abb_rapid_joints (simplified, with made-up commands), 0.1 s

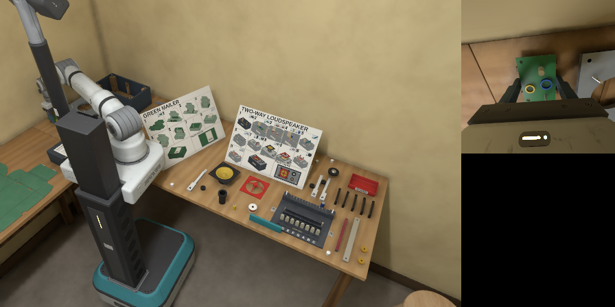R joints -71 75 53 0 53 -12, 293 670 821, 0 -1 -100, 99 -12 0, 71. Torso joints 599. Base. Camera -787 -756 2012, 69 24 -68, 37 -93 5
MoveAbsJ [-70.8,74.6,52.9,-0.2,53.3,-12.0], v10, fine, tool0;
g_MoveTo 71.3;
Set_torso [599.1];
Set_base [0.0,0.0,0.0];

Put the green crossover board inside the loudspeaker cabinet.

MoveAbsJ [-70.8,74.5,52.9,-0.2,53.4,-12.0], v10, fine, tool0;
g_MoveTo 60.9;
